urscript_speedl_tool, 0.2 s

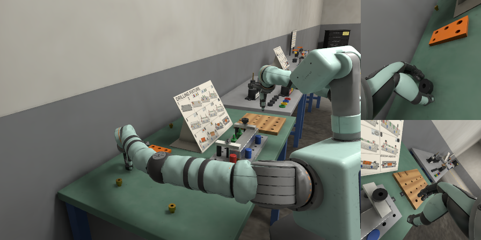R 389 397 1226, 0 100 0, 27 0 96, 49, tips 13 8 104, 21 70 105, 6 70 105. L -246 566 1003, 0 100 0, 38 0 -93, 46, tips 13 -10 105, 20 -67 105, 6 -68 105. Base. Camera 589, -1 34 94, 100 4 0

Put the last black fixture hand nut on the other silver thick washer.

speedl(in_tool([0.000, 0.000, 0.000, 0.00, 0.00, 0.00]), a=5) # right
rq_move(100) # right
set_thumb([0.000, 0.000, 0.000]) # right
set_index([0.000, 0.000, 0.000]) # right
set_middle([0.000, 0.000, 0.000]) # right
speedl(in_tool([0.001, 0.003, 0.028, 0.00, 0.00, 0.00]), a=5) # left
rq_move(136) # left
set_thumb([0.000, -0.010, 0.000]) # left
set_index([0.000, 0.013, 0.000]) # left
set_middle([0.000, 0.013, 0.000]) # left
set_base([0.000, 0.000, 0.00])
